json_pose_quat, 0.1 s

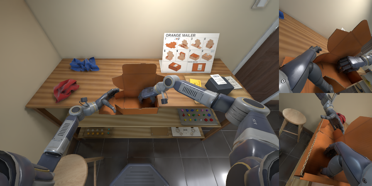R 517 -47 817, 4 1 -100, 15 99 2, 46, tips 15 16 124, 21 77 126, 4 76 125, -12 77 122, -28 80 109. L 511 132 854, 1 -97 -24, -100 -1 0, 96, tips 15 36 107, 21 -130 107, 4 -130 109, -13 -131 104, -30 -124 85. Base. Head 0 50. Camera 108 1 1412, 64 0 -77, 0 -100 0
{"right": {"position": [0.517, -0.047, 0.817], "rotation": [0.021, 0.077, 0.997, 0.008], "gripper": 0.046, "thumb": [0.015, 0.016, 0.124], "index": [0.021, 0.077, 0.126], "middle": [0.004, 0.076, 0.125], "ring": [-0.012, 0.077, 0.122], "little": [-0.028, 0.080, 0.109]}, "left": {"position": [0.511, 0.132, 0.854], "rotation": [0.433, 0.559, -0.556, 0.437], "gripper": 0.096, "thumb": [0.015, 0.036, 0.107], "index": [0.021, -0.130, 0.107], "middle": [0.004, -0.130, 0.109], "ring": [-0.013, -0.131, 0.104], "little": [-0.030, -0.124, 0.085]}, "base": [0.000, 0.000, 0.000], "head": [-0.001, 0.879]}

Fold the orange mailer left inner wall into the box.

{"right": {"position": [0.516, -0.048, 0.798], "rotation": [0.020, 0.075, 0.997, 0.007], "gripper": 0.045, "thumb": [0.014, 0.017, 0.124], "little": [-0.027, 0.079, 0.109]}, "left": {"position": [0.508, 0.132, 0.854], "rotation": [0.430, 0.563, -0.551, 0.440], "index": [0.021, -0.129, 0.108], "ring": [-0.013, -0.131, 0.105], "little": [-0.031, -0.125, 0.084]}}
